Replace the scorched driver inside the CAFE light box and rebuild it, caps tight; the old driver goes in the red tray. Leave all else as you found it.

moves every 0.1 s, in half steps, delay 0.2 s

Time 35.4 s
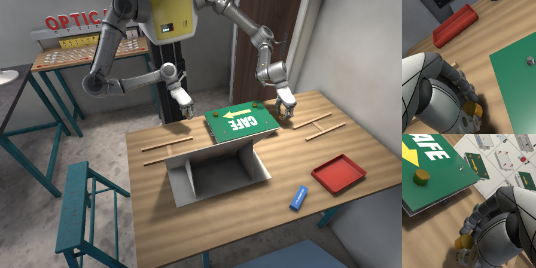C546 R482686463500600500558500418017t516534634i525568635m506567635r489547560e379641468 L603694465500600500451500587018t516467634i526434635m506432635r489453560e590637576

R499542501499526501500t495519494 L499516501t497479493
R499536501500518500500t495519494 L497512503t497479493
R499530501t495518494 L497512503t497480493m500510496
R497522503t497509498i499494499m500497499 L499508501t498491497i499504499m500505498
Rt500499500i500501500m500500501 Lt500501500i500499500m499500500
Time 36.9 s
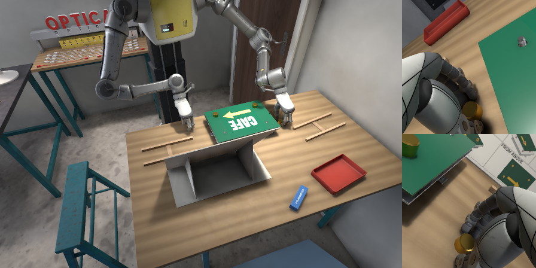C546 R482702463500600500534500406034t514526634i525576635m506576635r489545565e384653478 L603702465500600500455500589035t514475634i526425635m506423635r489455565e588640576

Rr500499503
hold
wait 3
R500500500
hold
hold
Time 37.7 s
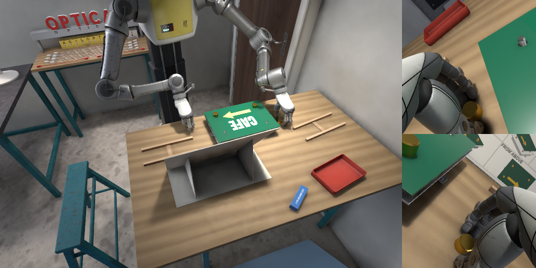C546 R482702463500600500534500406035t514525634i525576635m506576635r490543571e384653478 L604702465500600500455500589035t514475634i526424635m506424635r489457571e588640576

hold
Re504510510
R500498500e502526534
Re503538552
Re505536551
R496500501
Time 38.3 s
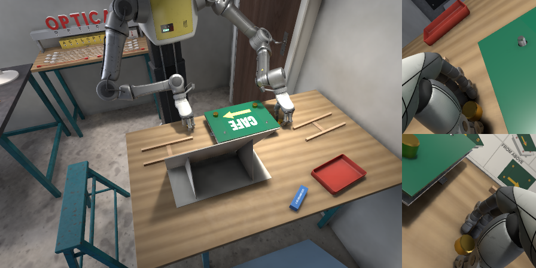C546 R482702462500600500534500406035t514525634i525576635m506576635r490543571e384656481 L603702465500600500455500589035t514475634i526424635m506424635r489457571e588640576

hold
hold
hold
hold
R499490501 L497480503500508500500
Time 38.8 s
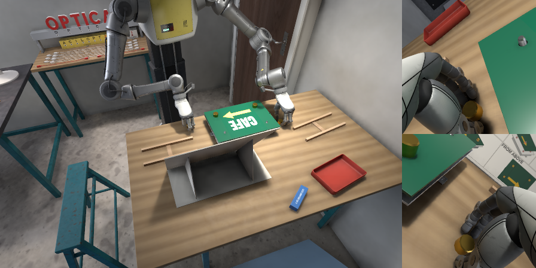C546 R482703462500600500534500406035t514525634i525576635m506576635r490543571e384660488 L604702465500600500455500589035t514475634i526424635m506424635r489457571e588640576

R499480501 L499458501500516500500
R499474501 L499434501500526500500e540446503
R499474501 L499420501500532500500t500498500i500501500m501501500
R499468501 L497416503500536500500t500499500i499500500m501500500
R499460501 L491426503501538501500t500493499i499503500m500503500r500500499
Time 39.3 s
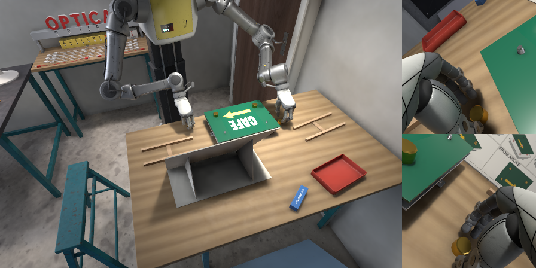C546 R482699463500600500534500406035t514525634i525576635m506576635r490543571e385660487 L603695465500600500465500594035t514475634i526424635m506424635r489457571e593634577

R499454501499498501500 L483452505501538501500t500499500i500501500m500501500r500500501
R499454501t500501500i500498500m500498500 L474478508500538503500t500498500r500499500
R506458503500498500500i500499500m501500500 L470494512499538501500t500491498i500504499m500504499r500499498
R513460502t500506499i500497499m500497499r500500499e523490478 L470496512500536500500t500499500i500501500m500501500r500500499
R517458500500498500500t500501500i500499500m500499500r500500501 L469496511500536500500t500492498i500504499m500504499r500500499
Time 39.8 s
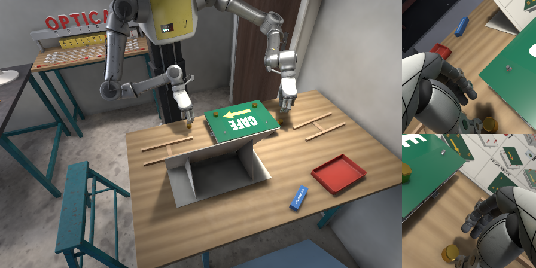C546 R482689463500600500535500406035t514525634i525576635m506576635r490543571e386659485 L600680466500600500499500600030t515472634i525426635m507426635r489457571e601619579

R520462500500496500500 L469498511501538501500t499505501i500499501m500499501r500501502
R530476502500496500500t500507499i500497500m500497499r500500499 L469496511501538501500
R540490501500496500500t500500501i500499500m500499500r499500500 L470496509500538500500r500500501
R545498501500496500500t500502500i500499500m500499500 L469498511500538500500
R547498502500496500500t500508498i500495499m500495499r500500498 L469498511501536501500
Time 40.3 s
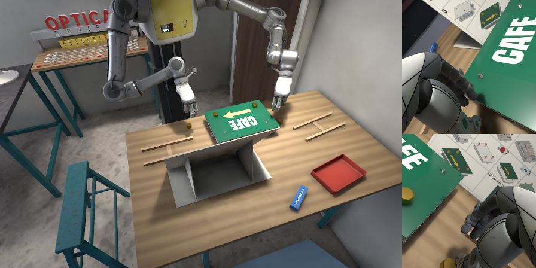C546 R487680463500600500538500407029t515528634i525573635m507574635r490543571e394657480 L593680469500600500533500595026t515469634i525428635m507428635r489457571e604613578

R545498504500494500500t500499500i500501500m500500501r501500500 L469498511501536501500
R544498502m500501501 L469496511500538500500
R542498501500496497500e537492489 L469496511500538500500
R541500502500496497500m500501500 L469496511501538501500
R531504500499496499500 L469498511501536501500
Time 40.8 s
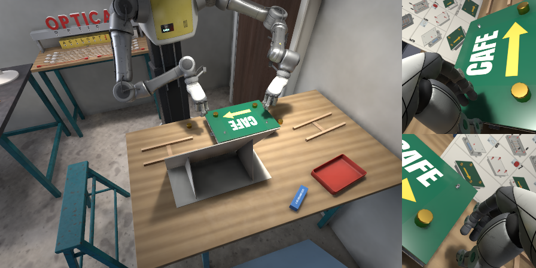C546 R500680463499600500541500409025t515531634i525572635m507572635r490543571e406657478 L585680471500600500563500578028t515471634i525427636m507427635r489456571e604611575

R521510502 L469498511500536500500
R518510502500498500500 L469498511500538500500
R516510502 L469498511500538500500e493498467
R510514502501498499500 L473508509501534499500
R503516500 L477518508503532500500
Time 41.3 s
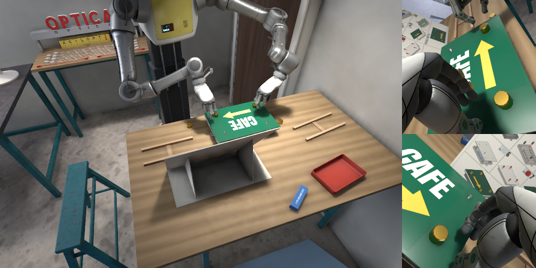C546 R509682463499600500544500410028t515529634i525573635m507573635r490543571e413657478 L577680474500600499586501551028t515471634i525427636m507427635r489456571e602612570

R500516500499498499500 L486526505501526501500
R499514501 L494530503500518500500
R499510501 L499522501500510500500
R499502501
hold
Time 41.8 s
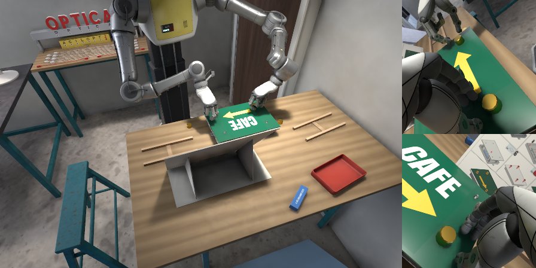C546 R511686463500600500545500411028t515529634i525573635m507573635r490543571e413658479 L573685476499600500596501527028t515471634i525427636m507427635r489456571e600614564

L496496501
hold
hold
hold
L497498500
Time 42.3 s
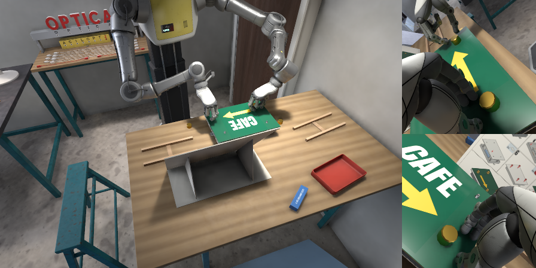C546 R511687463500600500545500411028t515529634i525573635m507573635r490543571e413658479 L573687476499600500597501526028t515471634i525427636m507427635r489456571e599615563

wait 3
R494498525 L476498504500500497500
R495498547 L459498509
R511498548e521506513 L461498526
R529500539i501496500 L474496539
R546500536503498500500i502490499 L484498552
R553496532i502483498 L489500566t502491499
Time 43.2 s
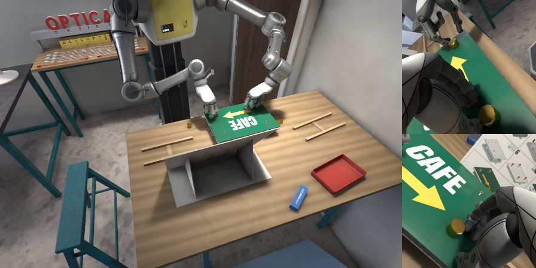C546 R511686468500600499544499410032t515529634i524581636m507573635r490543571e415659481 L567686477501600500597499525030t515474634i525427636m507427635r489456571e600615565

R552494516i499482497 L502498562t503481499
R543496489i499491498m502487497 L522496543t504480498
R522498459i500501500m501489497 L541498516t501493499
R505502445i500505501m500498499e499482473 L547502494t500501500
R482502453m500501500 L540500472t499504501
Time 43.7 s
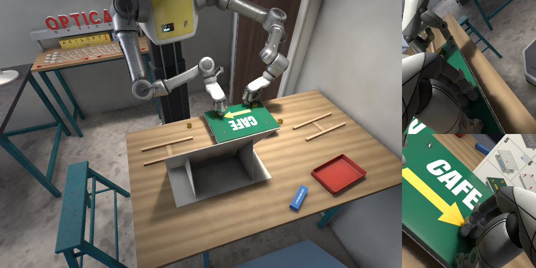C546 R523686472499600500545500411026t515528634i525568634m507574636r490543571e426658483 L569686490501600499597500525026t515470634i525427636m507427635r489456571e603613576

R465498467 L526498461
R450498471 L519496448m498509498e488498447
R441500468t502510499 L511498442t500501500m495519496
R451502489t503515498 L493498440m496523495
R463502519 L475500454i496514498m498515496
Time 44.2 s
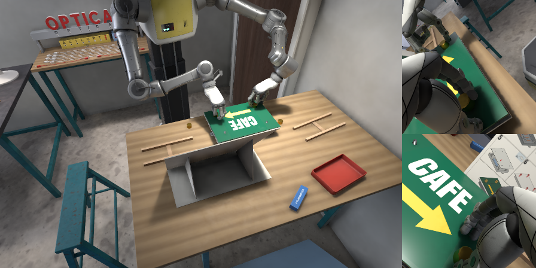C546 R519686463500600500545500410039t513517635i525572635m507572635r490543571e421656479 L576687485499600501597501524038t515471635i527424636m510410639r489456571e602614570

R477498548t500501500e481510512 L459498487m500501500
R488496559t500498501 L450494512i500501500m501496502
R508494551 L460494531i500499500m501494502
R529498539 L472496541
R549498533i502490499 L482500551i500499500
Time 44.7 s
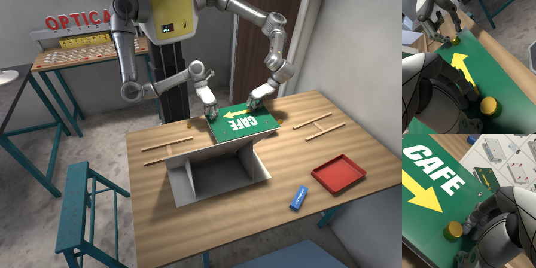C546 R511687467500600500545500411028t515530634i525576636m507572635r490543571e413659480 L569687476500600500597499525026t515471634i525429635m506431635r489456571e600615563

R555498530i502482498 L489500561t502487498
R552496516i500482498m501497500 L503496555t503480498
R544498491i499490498m501487498e538484485 L522496540t504480497
R523498461i500501500m500489498 L541498516t501494499
R505500445i500505501m500498499 L547502494t500502501
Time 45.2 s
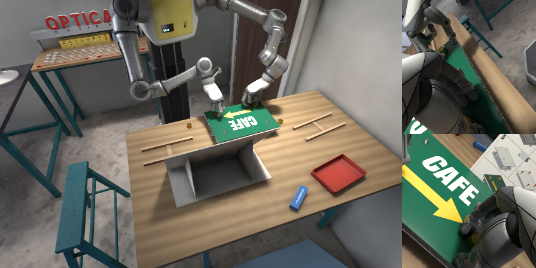C546 R521686472500600500544500410030t515529634i526570635m507580637r490543571e425659483 L567686488501600500597499525031t515474634i525427636m507427636r489456571e603614574

R484500452 L539500474t499505501
R467498468m500502500 L525498459
R450500471 L519496445m498508498e487500446
R441500468 L511500439m495518496
R449500488t502514498 L493500440m496523495
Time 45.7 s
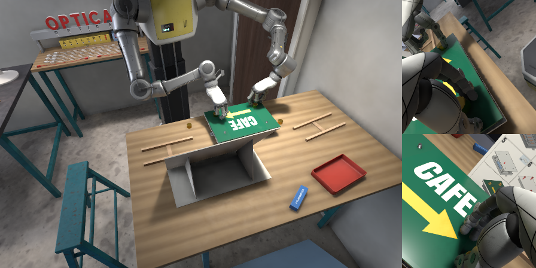C546 R523686465500600501545501411034t514521635i526572636m506572635r490543571e424657479 L576686487499600500597501524035t515471634i525427636m511412638r489456571e602614573

R462500518e466506502 L475500457i496514498m498514496
R477496548t500502500 L458496488i498508498m500501500
R488494559t500499500 L450494512i500501499m501496501
R509496552t500498500 L460496531i500499500m501494502
R531500537 L472498541
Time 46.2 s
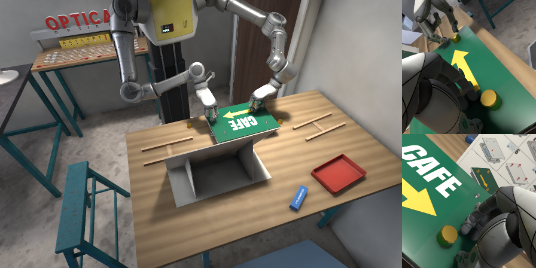C546 R511687464500600500545500411026t515531634i526573636m506572635r490543571e413658479 L572687475500600501597500525025t515471634i525429635m506433633r489456571e599615563

R549500533t500499500i501489498 L482500551i500499501
R552498530i501482497e551494504 L489500561t502487499
R552496516i500482497e547488494 L501496555t503481498
R544498488i500490498m502487498 L522496540t503481498
R525500459i500501500m501488497 L541498516t501494499
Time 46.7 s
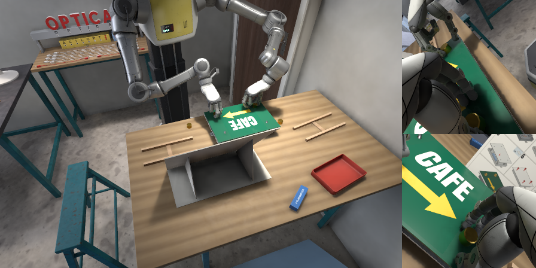C546 R518686471500600500544500410036t515529634i526576636m505584637r490543571e422660483 L566687484501600500597499525041t513484635i526427636m507427635r489456571e602614572

R505502448i500505501m500497499 L547500494t500502500
R482500453m500501500 L540500472t499504501e496496470
R465498467i500503501 L526498461e492496457
R450498471 L521498447m498508499
R443498469t502510499 L512502441t500501500m496519497
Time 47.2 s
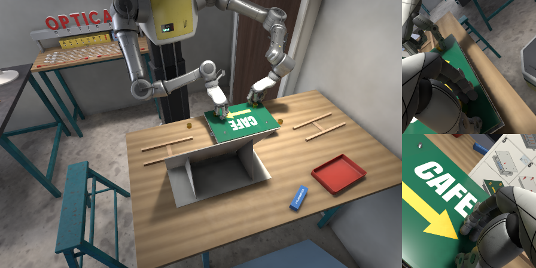C546 R524686465500600501545501411028t515527634i526572635m507571635r490543571e426657480 L575687489499600501597500525030t515470634i525427636m510420636r489456571e603613575

R452500491t502514498 L494500442m497522495
R463502519t501507499e467506504 L475500457i496514498m498514496
R478498546t500501500e483510511 L456498487i498509498m500501500
R489494558t500498501e500512517 L449494511i500502499m501496501
R509496552e521510516 L458494532i500499500
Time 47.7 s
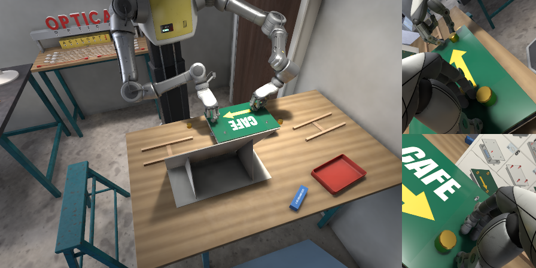C546 R512687461500600501545500411026t515530634i525573635m507572635r490543571e414658479 L574687475500600501597500525026t515471634i526426636m506432634r489456571e599614563

R529500539 L472496541m500497501
R548500535i501489499 L482502551
R552500530i501482498 L488500559t502487498
R551498515i500481497m501497500 L502496554t503481498
R544498488m502487498 L522496540t503480498
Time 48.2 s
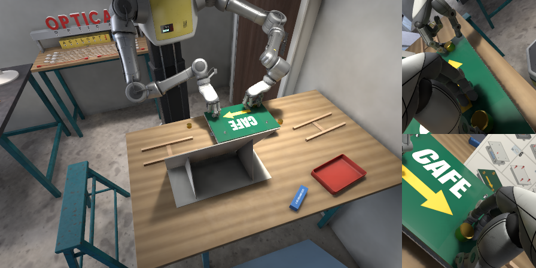C546 R515687470499600499543500410036t515528634i526585637m505576635r490543571e419660483 L566687481501600500597499525043t512487635i525428635m507428635r489456571e601614569

R526498461i500501500m501488497 L541498516t501493499
R505500448i500505501m501497499e500482475 L548500495t500501500
R481502454m500501500e479486476 L539500474t499505501
R464498465i500503501 L528498459
R451498470 L519498445m498507498
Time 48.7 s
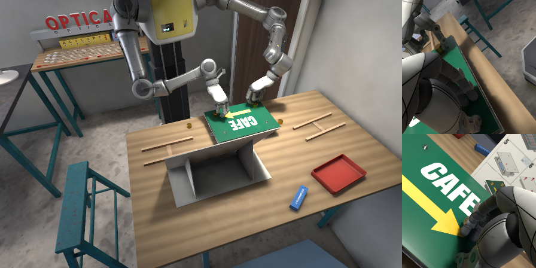C546 R524686466499600500545500411026t515528635i525570635m507570635r490543571e427657481 L574687490500600500597500525024t516467633i525428635m507426636r489456571e603612576

R445500469t502509498 L511500439m496518496
R452502491t502514498 L492500440m497522495
R463502514 L479500456i496512499m498514496
R478498524t500501500 L478498483i498508499m500501500
Li500501500m501496502
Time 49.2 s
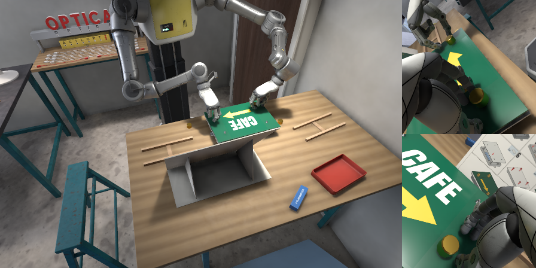C546 R513687460500600500545500411028t515528634i526573636m507573635r490543571e416657479 L575687478500600500597500525030t515472634i527422636m507429635r489456571e600614564

Rt500498501 Lm501495502
R497498500 Lm500497501
Rt500499500 Li500499500
hold
R497500500 L497498500
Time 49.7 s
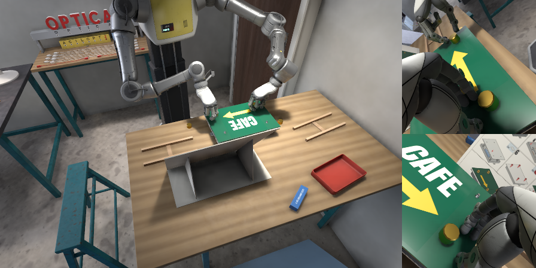C546 R511686463500600500545500411028t515529634i526573636m507573635r490543571e413658480 L573686476500600500597500526028t515471634i526428635m507428635r489456571e599615563

R497498500 L497498500
hold
hold
R497500500
hold
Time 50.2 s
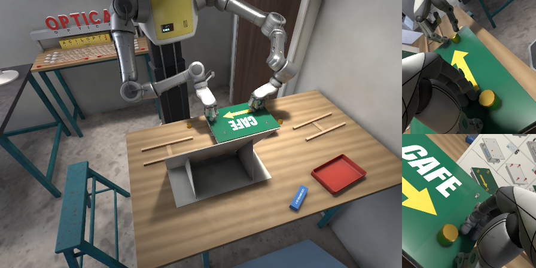C546 R511686463500600500545500411028t515528634i526573636m507573635r490543571e413658480 L573687475500600500597500526028t515471634i526427635m507427635r489456571e599615562

R496498513 L486498503e500496494
R492498535e501506507 L467498507
R502498548 L460496519
R521498541 L467496535
R540498536i501496499 L478498546
R553498535i502490498 L484502558
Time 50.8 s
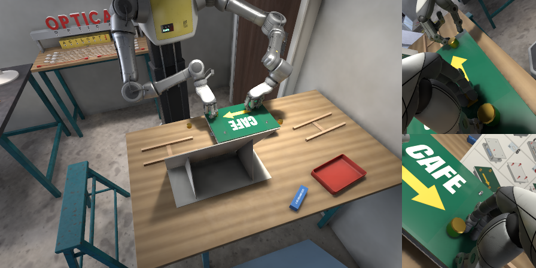C546 R510687468500600500544500410031t515528634i524579636m507573635r490543571e414659481 L567687477501600500597499526030t515473635i526427635m507427635r489456571e600614564

R551498523i501484498 L496500562t503485498
R548498504i499486498e543486489 L512496553t504479498
R533500474i500497500m501487497 L531496529t503483497
R516500451i500502500 L545498504t500498500
R494500448i500504501m500499500 L546500481t499503501
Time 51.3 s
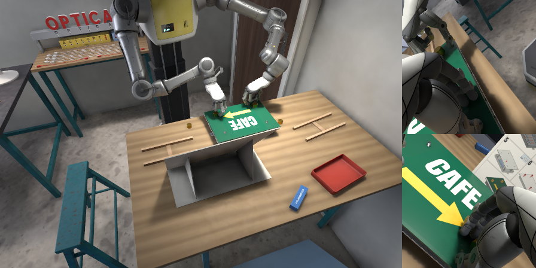C546 R523686471499600500545500411027t515528634i525569635m507574636r490543571e425659483 L568686490501600499597500525026t515470634i526427635m507427635r489456571e603613575

R472498460m500502500 L532500467t499505501
R457498472 L525498459
R443500467t501506499m500501500 L519500459m497515497
R448500478t502514499e452496488 L501500469t500501500m497521495
R459500506t502513499 L473498484i497508499m498522494
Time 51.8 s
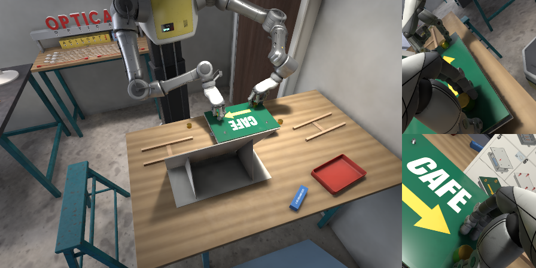C546 R519686462500600500545500410039t513517635i525572636m507573635r490543571e422657480 L576686485499600500597501524038t515471634i528423636m508411638r489456571e602613571

R470500535t501503500 L465496504i496512498m499514495e503494503
R481496555t500499500 L476494512i497509498m500500501
R494494551 Li499501500m501494503
R505498534 Li501498501m501492503
R522500512t500499500
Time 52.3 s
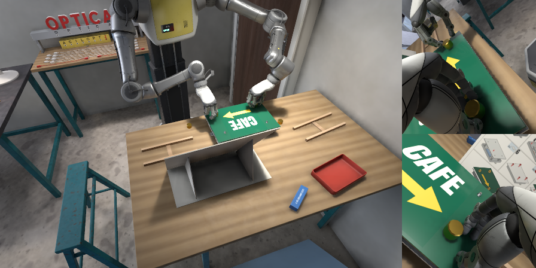C546 R510686467500600500545500411028t515530634i525575636m507573635r490543571e413659481 L571686482500600500597500525024t515471634i524430635m506433634r489456571e602613569

R543496489i501491498 Lm500498500
R544494482i502489498 L500498503500520500500
R526496492i501490498 L500498503500556500500
Ri501497499 L497498500500582500500
R494498497i500502500 L494496497500592500500
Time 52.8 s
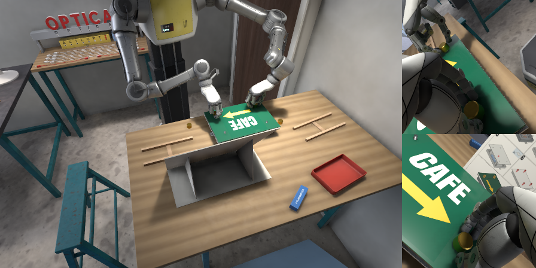C546 R517686466500600500545500411027t515529634i525571635m507573635r490543571e420659481 L571686483501600500599499515029t515472634i526428636m507427635r489456571e601613568

L494496497501574499500
Ri500503501 L497496500501536499500
L499496504501510499500
hold
Rt501503500i500497500m500497500 L499498501t501497500i500505500m500503500
